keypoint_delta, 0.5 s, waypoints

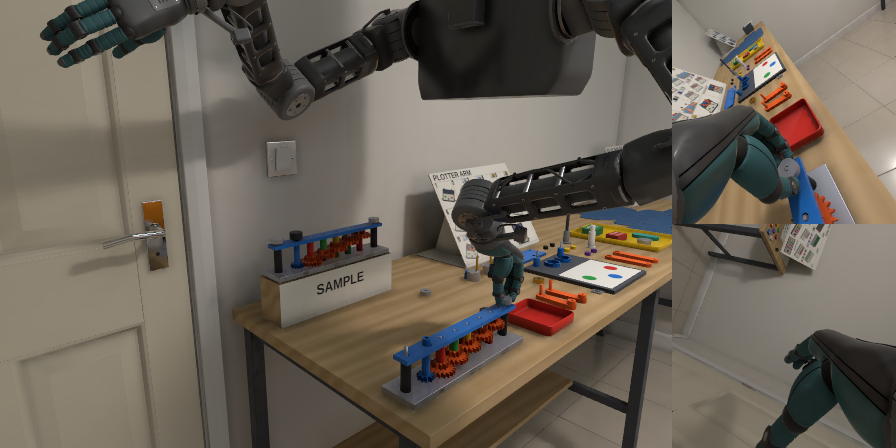R -322 -84 662, -87 44 22, -16 15 -97, 96, tips 15 -12 123, 21 106 124, 4 106 125, -13 107 122. L 323 358 861, -1 100 0, -71 -1 -70, 20, tips 17 -29 124, 23 -65 125, 6 -63 125, -10 -40 61. Base. Camera 451, 0 23 97, 100 2 0

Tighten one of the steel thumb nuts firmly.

R500500500500501500500501500 L500499500508500541499499466t498487496i499506499m500505498r500499496 B500500500
